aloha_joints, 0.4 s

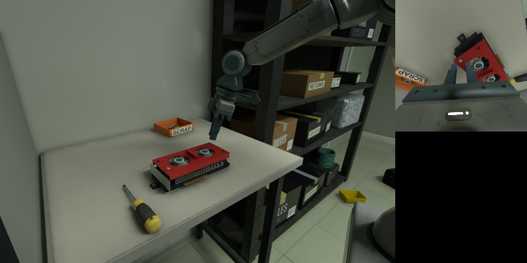R joints 25 17 32 105 -3 46 -33, 570 45 92, 23 14 -96, -64 77 -4, 21. Torso joints 341. Base. Camera 228 559 332, 58 -74 -35, -78 -62 0
[0.428, 0.301, 0.553, 1.825, -0.050, 0.811, -0.581, 0.19, 0.341, 0.000, 0.000, 0.000]

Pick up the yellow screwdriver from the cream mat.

[0.417, 0.365, 0.588, 1.698, -0.127, 1.032, -0.612, 0.19, 0.341, 0.000, 0.000, 0.000]
